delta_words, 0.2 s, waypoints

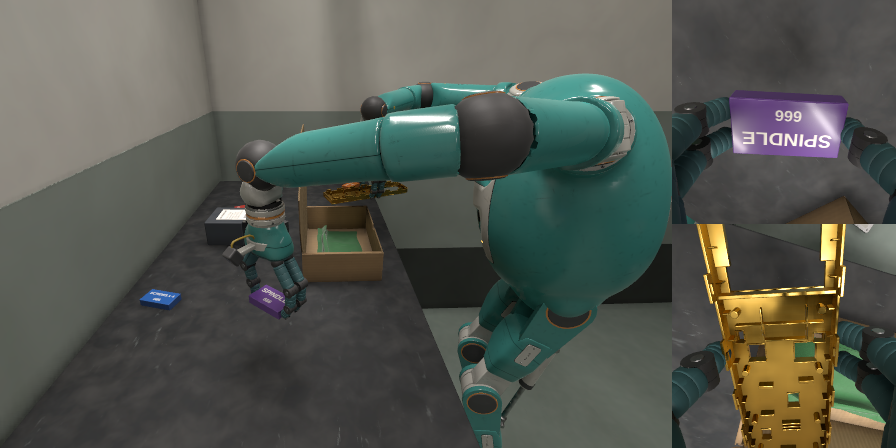R 104 353 1026, -1 100 1, 36 1 -93, 70, tips 0 -46 146, 12 41 146, -12 41 146. L -107 370 497, 0 100 0, -80 0 61, 69, tips 0 46 145, 12 -41 146, -12 -41 146. Base. Camera 495, 0 42 91, 100 -1 0

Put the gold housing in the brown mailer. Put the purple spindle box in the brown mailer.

R left 23 down 5 near 35 ccw 18 close 15t500511499i500490499m500491499 L right 44 up 1 away 27 cw 12 close 15t500489499i500511499m500509499 B500500500
